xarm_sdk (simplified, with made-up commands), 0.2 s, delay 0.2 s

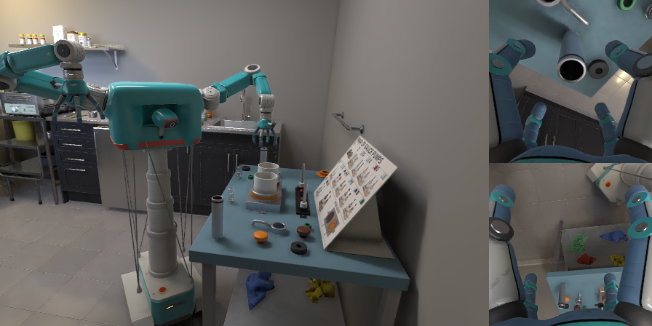R 327 -332 339, 0 0 -100, 0 100 0, 126, tips 0 -73 123, 72 0 123, 0 72 123, -72 0 123. L 256 495 167, 1 0 -100, 61 -79 1, 91, tips 0 52 123, 53 0 123, 0 -52 123, -53 0 123. Base. Camera 1466 -328 500, -83 48 -29, 49 87 4
right.set_servo_cartesian([327.0, -332.0, 338.7, 179.8, 0.0, -180.0])
right.set_gripper_position(850)
right.move_thumb(0.0, -72.6, 123.2)
right.move_index(72.4, 0.0, 123.3)
right.move_middle(0.0, 72.4, 123.3)
right.move_ring(-72.4, 0.0, 123.3)
left.set_servo_cartesian([255.6, 495.0, 167.1, 179.5, -0.3, 37.8])
left.set_gripper_position(615)
left.move_thumb(0.0, 52.4, 123.1)
left.move_index(52.7, 0.0, 123.3)
left.move_middle(0.0, -52.2, 123.3)
left.move_ring(-52.5, 0.0, 123.2)
base.move(0.0, 0.0, 0.0)

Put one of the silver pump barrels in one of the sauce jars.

right.set_servo_cartesian([327.1, -332.0, 338.6, 179.8, -0.1, -180.0])
left.set_servo_cartesian([256.7, 494.0, 132.9, 179.6, 0.2, 37.8])
left.set_gripper_position(416)
left.move_thumb(0.0, 37.8, 123.2)
left.move_index(34.8, 0.0, 123.4)
left.move_middle(0.0, -34.8, 123.3)
left.move_ring(-35.1, 0.0, 123.3)
base.move(0.2, 0.0, 0.0)
